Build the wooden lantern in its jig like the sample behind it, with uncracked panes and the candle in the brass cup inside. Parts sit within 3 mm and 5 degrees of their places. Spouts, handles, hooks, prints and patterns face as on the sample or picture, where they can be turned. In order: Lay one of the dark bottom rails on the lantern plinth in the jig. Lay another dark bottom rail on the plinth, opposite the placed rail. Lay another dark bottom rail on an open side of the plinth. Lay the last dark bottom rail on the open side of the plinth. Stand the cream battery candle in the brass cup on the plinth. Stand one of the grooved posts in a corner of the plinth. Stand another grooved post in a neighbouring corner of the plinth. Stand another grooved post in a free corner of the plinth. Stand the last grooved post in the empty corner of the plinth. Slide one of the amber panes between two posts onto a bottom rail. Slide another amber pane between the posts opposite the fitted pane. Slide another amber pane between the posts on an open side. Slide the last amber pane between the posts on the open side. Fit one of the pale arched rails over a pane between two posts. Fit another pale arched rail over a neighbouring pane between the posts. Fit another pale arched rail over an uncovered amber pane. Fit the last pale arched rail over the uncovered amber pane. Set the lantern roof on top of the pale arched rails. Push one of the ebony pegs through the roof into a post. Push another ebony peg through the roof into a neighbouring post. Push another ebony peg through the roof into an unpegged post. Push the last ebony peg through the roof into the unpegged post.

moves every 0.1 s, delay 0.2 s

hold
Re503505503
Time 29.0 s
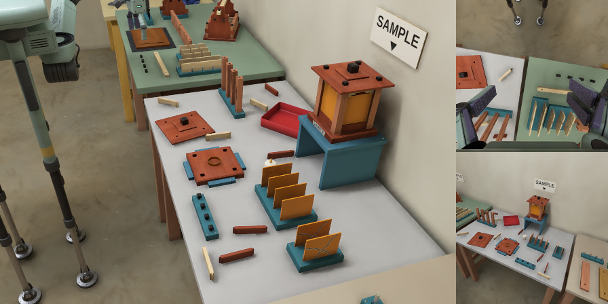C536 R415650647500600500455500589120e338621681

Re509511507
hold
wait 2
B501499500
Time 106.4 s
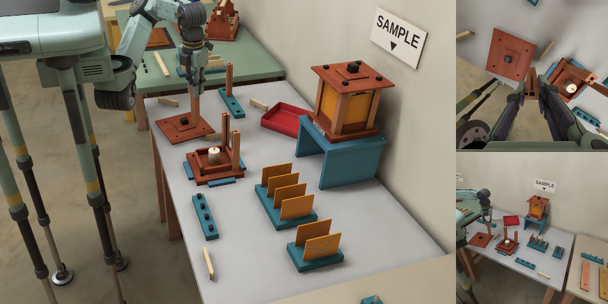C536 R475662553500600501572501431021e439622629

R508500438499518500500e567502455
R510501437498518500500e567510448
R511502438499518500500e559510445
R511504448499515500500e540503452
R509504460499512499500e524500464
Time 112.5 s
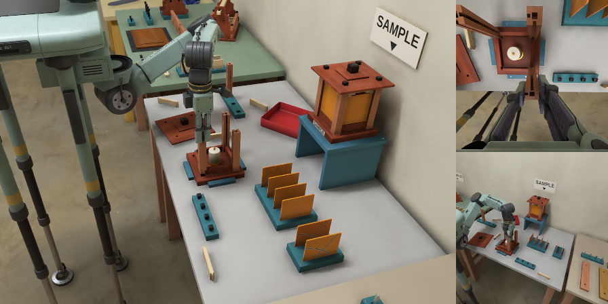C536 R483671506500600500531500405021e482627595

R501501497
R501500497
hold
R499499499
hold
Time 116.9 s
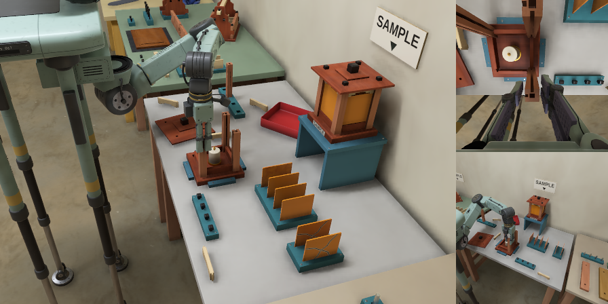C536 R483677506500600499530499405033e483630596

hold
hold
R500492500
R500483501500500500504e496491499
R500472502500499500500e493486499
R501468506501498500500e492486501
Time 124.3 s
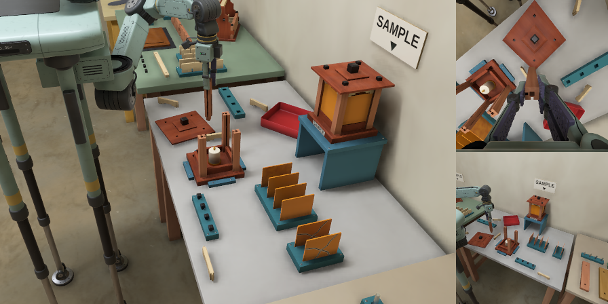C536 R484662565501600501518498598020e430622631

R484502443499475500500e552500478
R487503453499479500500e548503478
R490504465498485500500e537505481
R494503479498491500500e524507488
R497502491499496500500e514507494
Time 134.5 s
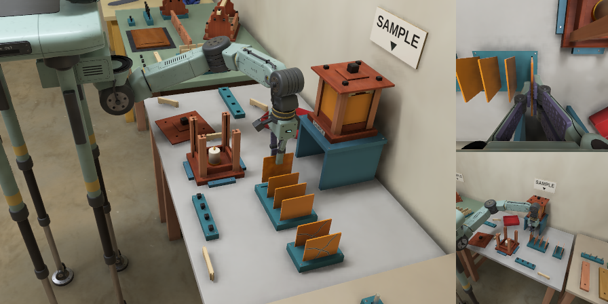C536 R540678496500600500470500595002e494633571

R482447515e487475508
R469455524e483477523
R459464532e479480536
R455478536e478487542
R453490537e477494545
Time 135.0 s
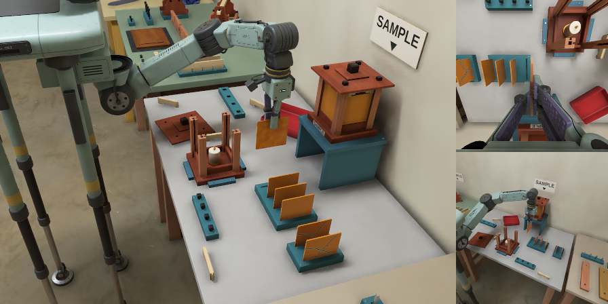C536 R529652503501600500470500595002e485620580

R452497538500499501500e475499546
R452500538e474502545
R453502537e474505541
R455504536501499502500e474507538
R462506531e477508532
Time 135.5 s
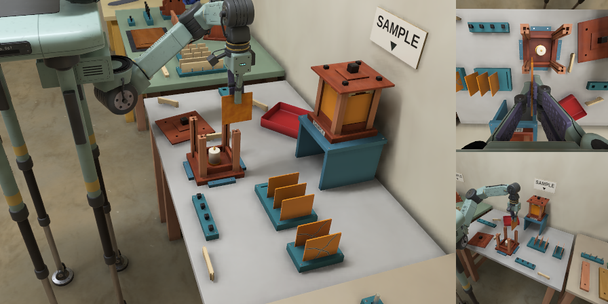C536 R504647523502600499469501595002e471619604

R471507523e482508524
R483507513
R493505505
hold
R500501500
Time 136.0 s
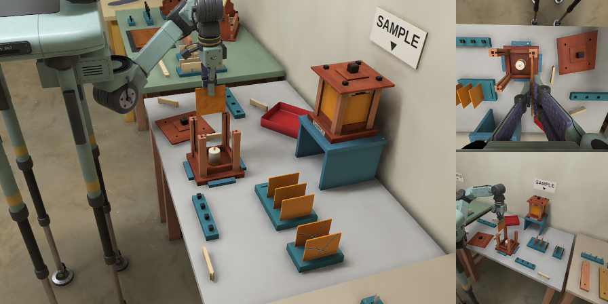C536 R488650535501600500469500595002e462622615

hold
hold
R500502500
R500504500
R501504500
R501503500
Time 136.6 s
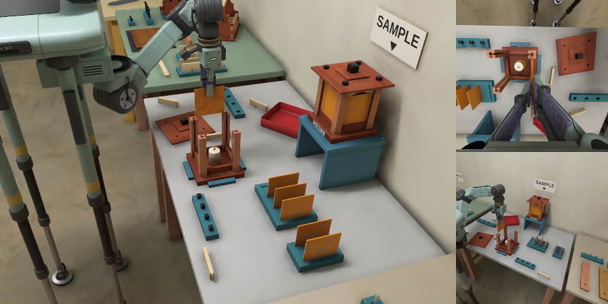C536 R488651535500600500469500595002e463623615

R500503500
hold
R500501501
hold
hold
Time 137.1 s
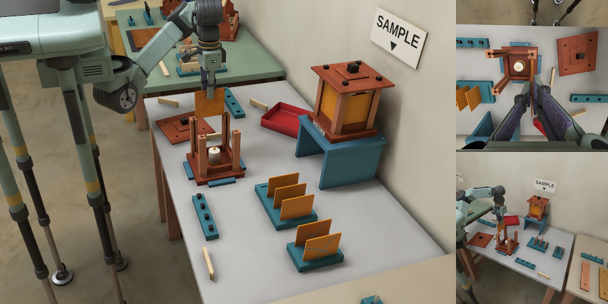C536 R488652535500600500469500595002e463623616

hold
R500508500
R500517500
R500528500
R499536499
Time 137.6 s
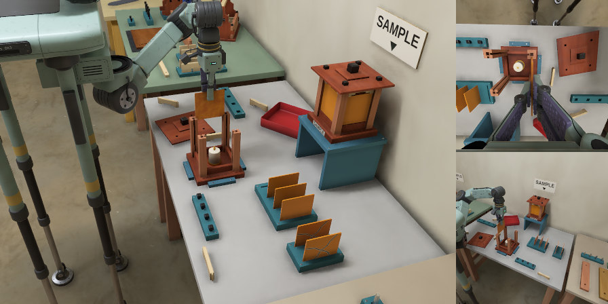C536 R488656536500600501469500595002e463625617

R499540500
R500540500500501500500
R500537500
R500529500e500510505
R499520500
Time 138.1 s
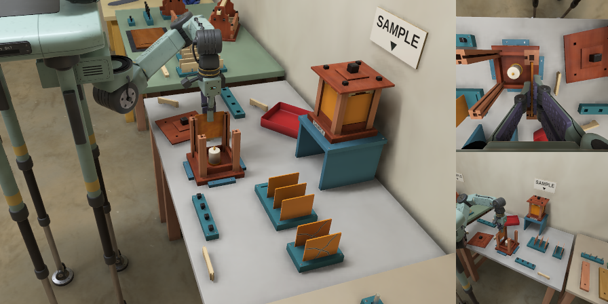C536 R488677535500600501469499595002e465635620

R499512500
hold
R500501500
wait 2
R500501500500500500510
hold
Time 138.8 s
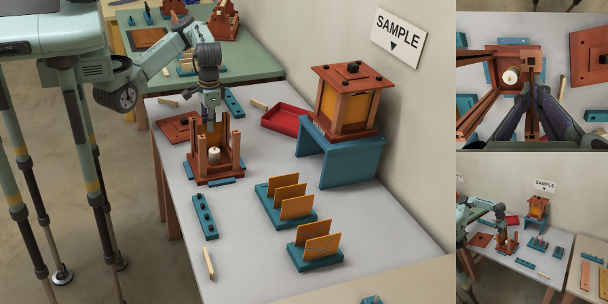C536 R488683535500600500469500595002e465637621

hold
hold
hold
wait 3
R500492500
R501483499500500500503
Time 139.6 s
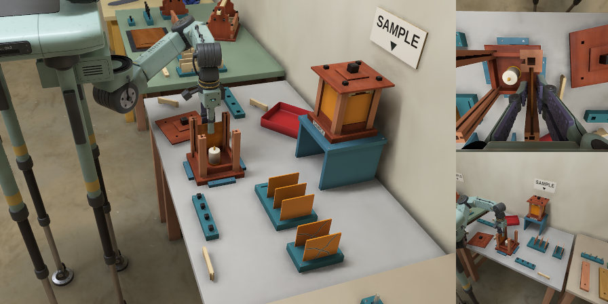C536 R488683535500600500469500595016e465637621

R505469495
R511459490
R522456479
R532465470
R539480462
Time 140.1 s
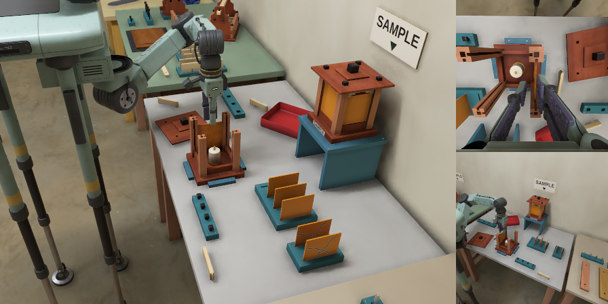C536 R492668532500600500469500595019e468629614

R544494458e528489455
R545508458e527497456
R546517457e528505455
R547524456e527512455
R546528457e525515454
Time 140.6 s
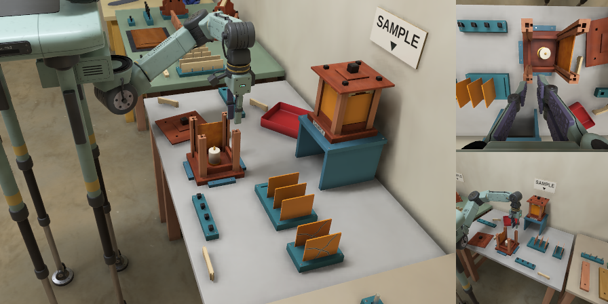C536 R514662512499600501470499595019e484625590

R546530457e522517453
R544530458e519518452
R537529465e514518459
R528526474e509516469
R517520485e505511483
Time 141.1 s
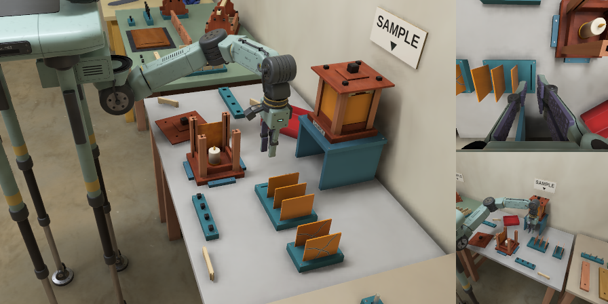C536 R537677490499600501470499595019e495633565

R509513493
hold
hold
hold
R500505500499501500500
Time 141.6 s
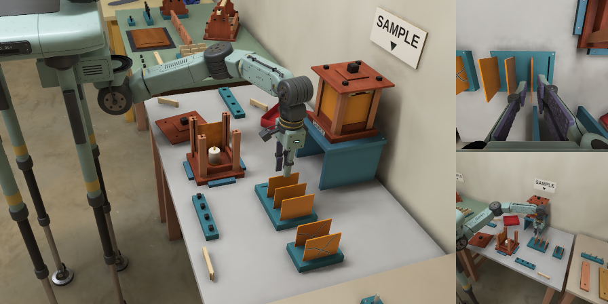C536 R544684484500600501469499595019e497637560

R500511499
R500516500
R500518500
R500515500
R500511500
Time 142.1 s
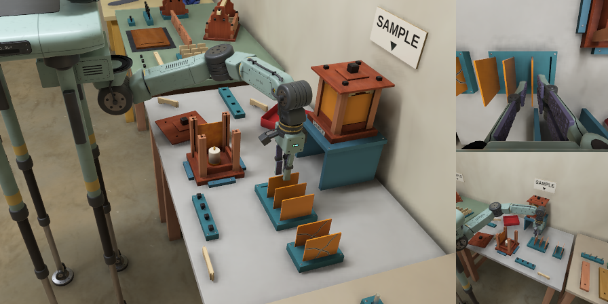C536 R544689484500600500470500595019e498640561

R500505500
R500502501
hold
R500500500500500500481
hold
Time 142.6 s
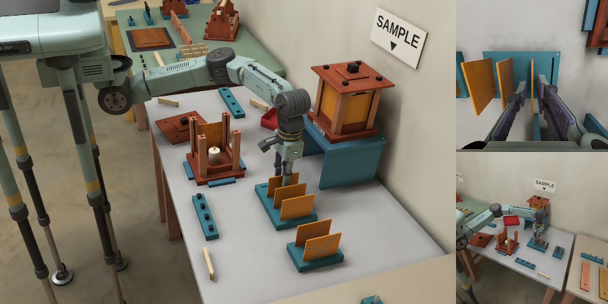C536 R544693484500600500470500595019e498642562

hold
hold
hold
hold
hold
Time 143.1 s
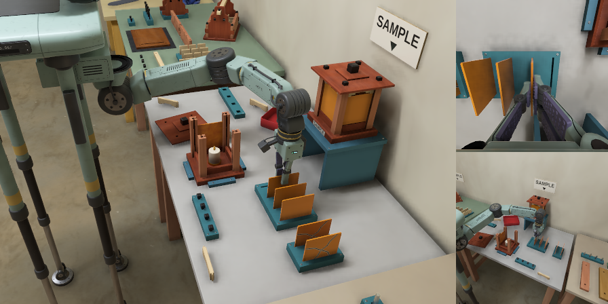C536 R544693484500600500470500595002e498642561

hold
hold
hold
R500497500
R500492500
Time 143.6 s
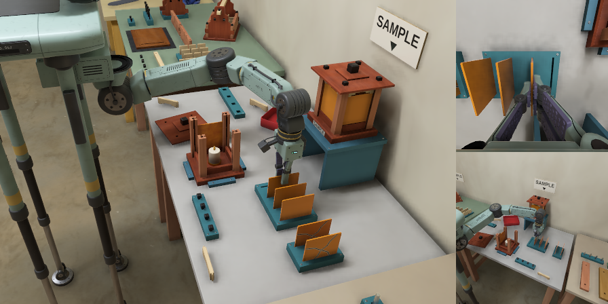C536 R544693484500600500470500595002e498642561

R500484500
R500477500e496486496
R496470502
R490465506
R479461512
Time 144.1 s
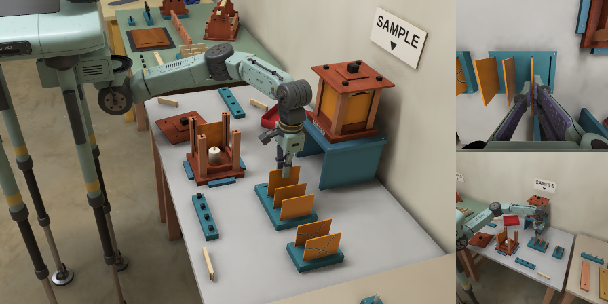C536 R543683484500600500470500595002e496637561

R468461518e488476524
R459461523e484474531
R453460526
R451461528
R452464528501499501500
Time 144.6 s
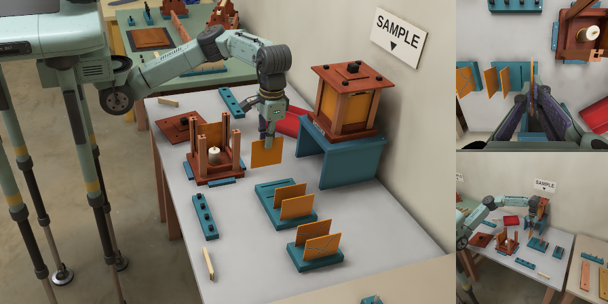C536 R525662494501600499470501595002e489624574

R452469527e479482529
R454477525e479485528
R462490521
R471500517
R483506510
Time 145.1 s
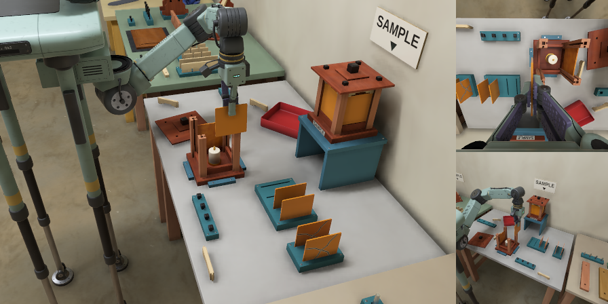C536 R501648507502600500470501595002e478616590

R493507504
R498504501
R499502500500500501500
R500500500
hold
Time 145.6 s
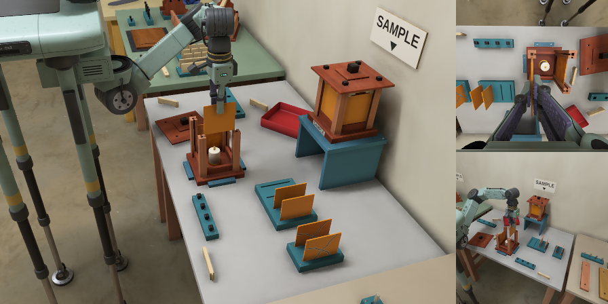C536 R496650510500600500470500595002e477617594

hold
R500502500
R500504499
R501504499
R500503500
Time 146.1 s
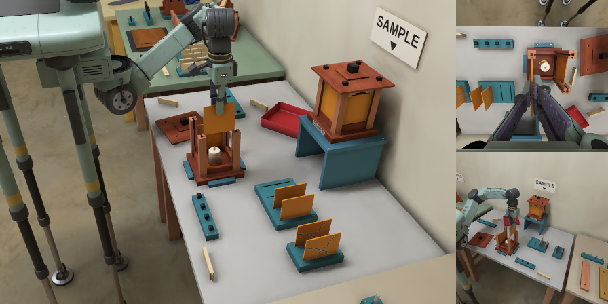C536 R496651510500600500469500595002e477618594

R500503500
R500502500
hold
hold
R500508500
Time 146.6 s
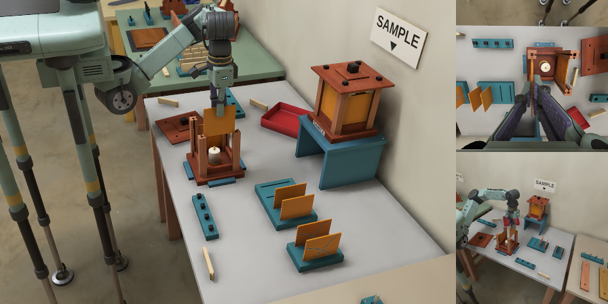C536 R496652510500600500470500595002e478618594

R500517500
R500528500
R500536500e504513507
R500542500e504514508
R500542501
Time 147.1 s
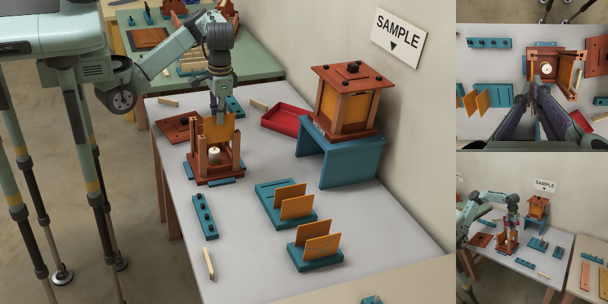C536 R496664510500600500470500595002e479623596

R500536501
R500529500
R500520500
R500511500
R500505500
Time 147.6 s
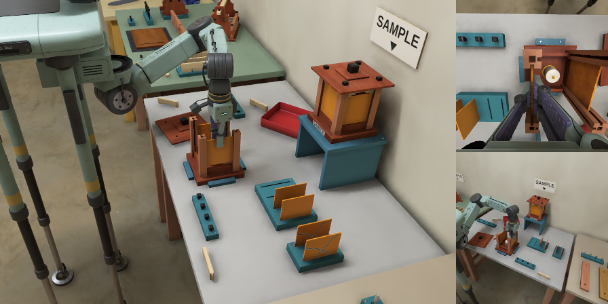C536 R496681510500600500470500595002e482630598

hold
hold
R500501500500500500510
hold
hold
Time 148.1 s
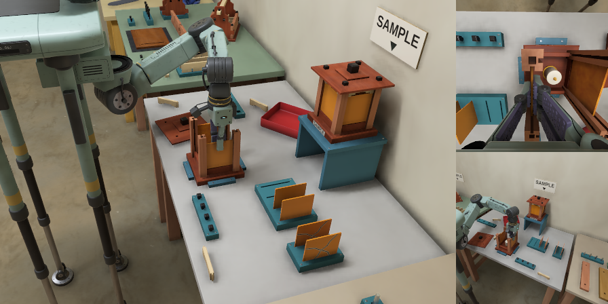C536 R496683510500600500470500595005e482631599

hold
hold
hold
hold
R500493500
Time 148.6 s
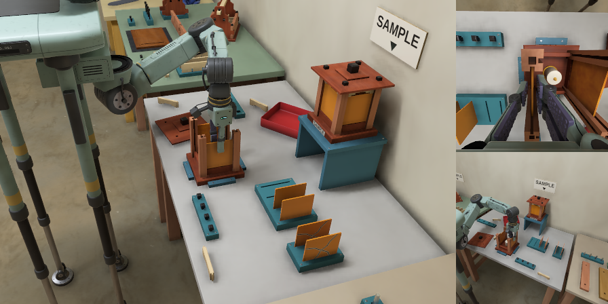C536 R496683510500600500470500595016e482631599

R500485500500500500503
R500477499e495487497
R502473497
R507479488
R514492477
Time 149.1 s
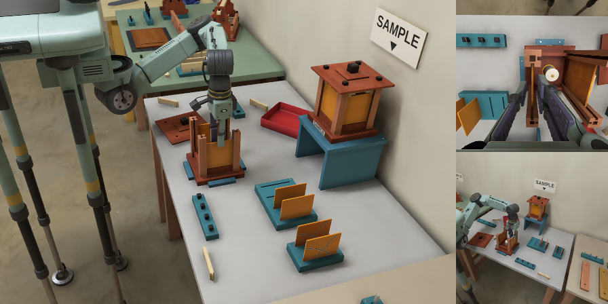C536 R497674509500600500470500595019e481626597

R524499465e524512463
R531503458e527516455
R537508456e522512453
R542510459e516509455
R546513464e513510457
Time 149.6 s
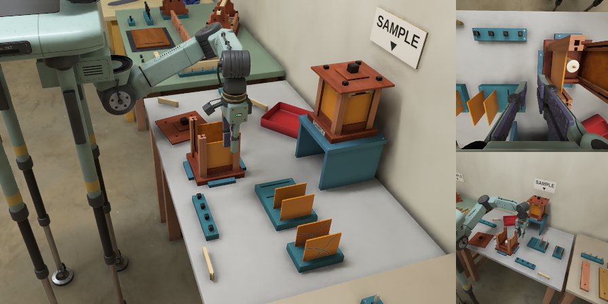C536 R510673491499600500470499595019e491630577

R550514468e510511458
R553515472e508513459
R553515477e505512460
R546514484e501507467
R535512490e500506475
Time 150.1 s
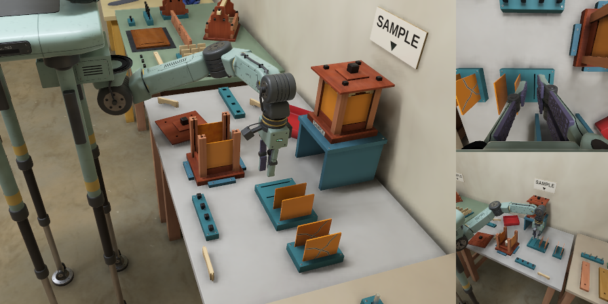C536 R537680475498600501470499595019e497636553

R522508495
R510506498
hold
hold
hold
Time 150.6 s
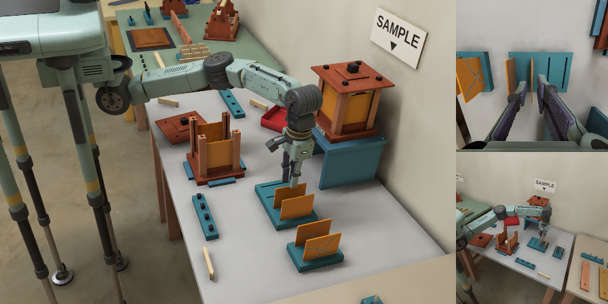C536 R547684472499600500470499595019e497638545

R501504501500501499500
R501510501
R501516501
R501518500
R500515500
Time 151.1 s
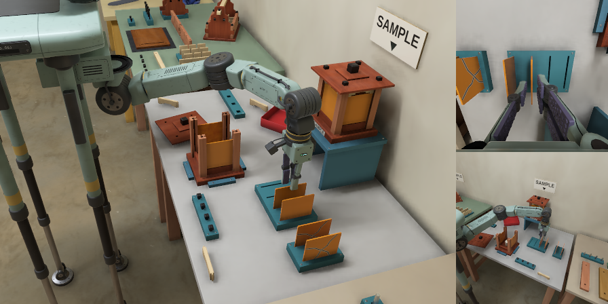C536 R548688473500600500470500596019e498640547

R500510500
R500505500
hold
hold
R500500500500500500481
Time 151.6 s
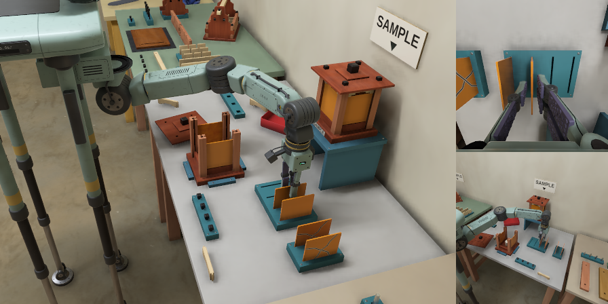C536 R548693472500600500470500596019e498643547

hold
hold
hold
hold
hold
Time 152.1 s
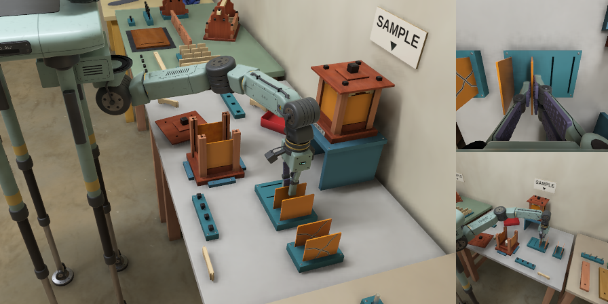C536 R548693472500600500470500595003e498643547

hold
hold
hold
hold
R500497500
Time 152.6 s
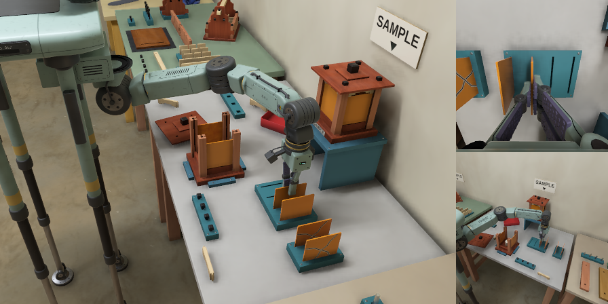C536 R548693472500600500470500595002e498643547

R500492500
R500485500
R499478501e496487497
R496471502500502500500e495483499
R491466505500506500500e495483504
R481464513500513500500e495482517
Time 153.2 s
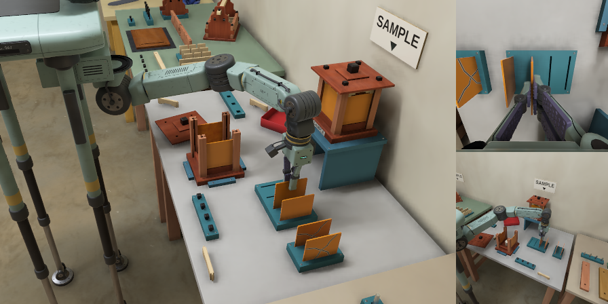C536 R547685473500600500471500596002e497638546

R470463522500520501500e494480531
R460462529500526501500e492480540
R454463532500530501500e490481543
R452465533501532501500
R451465534501533501500
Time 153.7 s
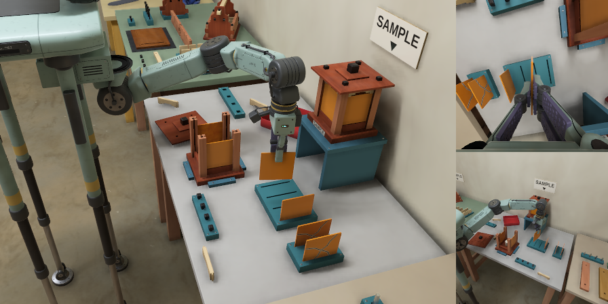C536 R532665483501600499504501600002e493627564

R450470534501533502500
R451477534501532502500
R451485535501533501500e491504534
R452492534501533501500e490505532
R452497533501533502500e485501534
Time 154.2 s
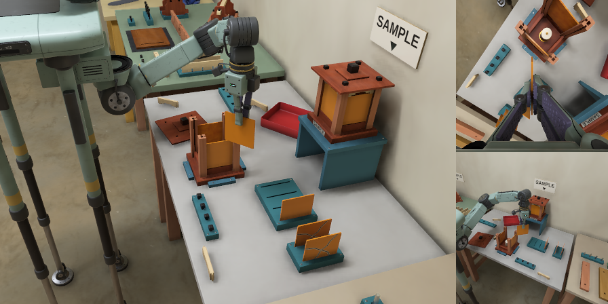C536 R506649501501600499560500580002e487625584

R455500531501530502500e486502531
R462501526501525501500e484498527
R472502519501519501500e487498521
R483504511500511502500e494502512
R493505505500505502500
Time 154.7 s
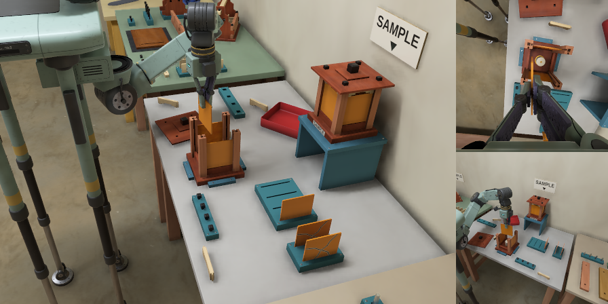C536 R483649517501600500593499537002e479625599

R499504501
hold
hold
hold
R500501499
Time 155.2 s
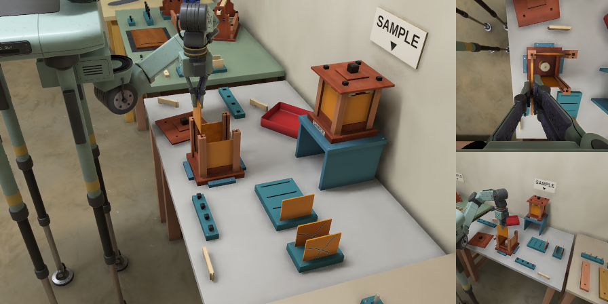C536 R480650519500600500595500531002e479626600

R500503499
R500504499
R500503499
R500503500
hold
R501503500
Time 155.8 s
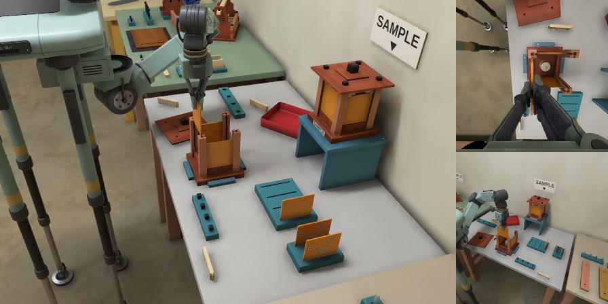C536 R480651518500600500595500531002e479627600

hold
hold
R500501500
R501501500
hold
hold
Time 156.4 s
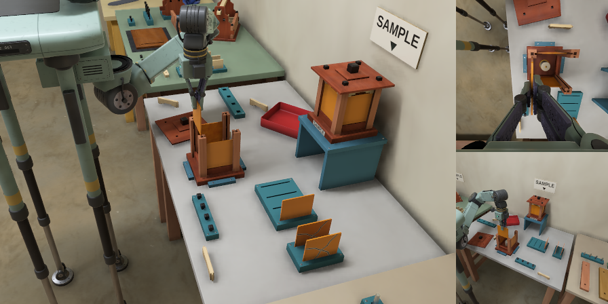C536 R480652518500600500595500531002e479627601

hold
R500501500
hold
hold
hold
R500508501
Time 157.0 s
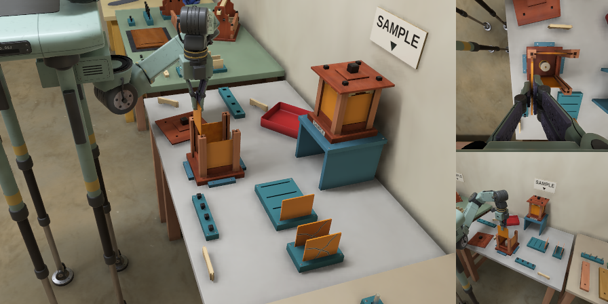C536 R480652518500600500595500531002e479628600

R500517501
R500528500
R499536500500500499500e500514509
R499540500e492504514
R499541501e492504514
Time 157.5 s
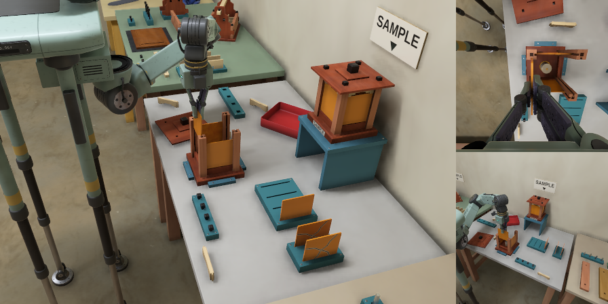C536 R480663518500600500595500531002e480633603

R500535501499500500500e497509510
R500530501499500500500
R500520500
R500511500
R500505500
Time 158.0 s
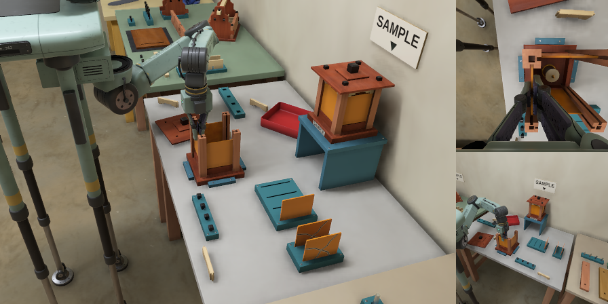C536 R480681518501600500595500531002e478637608

hold
hold
R500501500500500500510
hold
hold
hold
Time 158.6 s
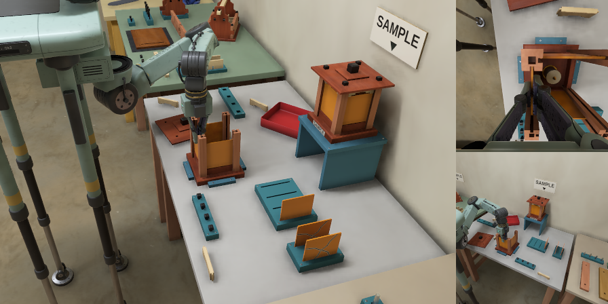C536 R480683519501600500595499531008e479638608

hold
hold
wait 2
R500492500
R501482499500499500503
R505468496500496500500
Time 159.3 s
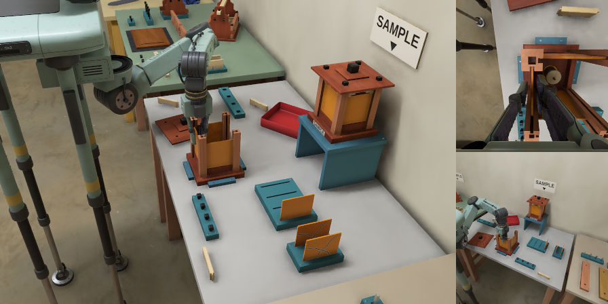C536 R480681519501600500595500531016e478637608

R512457490500492500500e498474486
R524459480500485500500e501468476
R535469471500478500500e505470468
R544486464500473500500e513482461
R547503461500470500500e521499458
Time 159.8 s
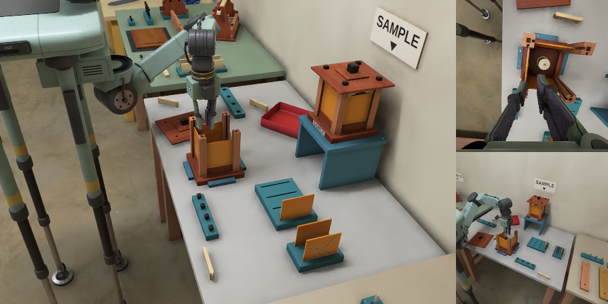C536 R490662510501600500586500551019e479624597

R549514459500469500500e521504457
R549519460499469499500e519506458
R550520459499468499500e521515455
R549521460500469499500e519518453
R550523459500468499500e514515450
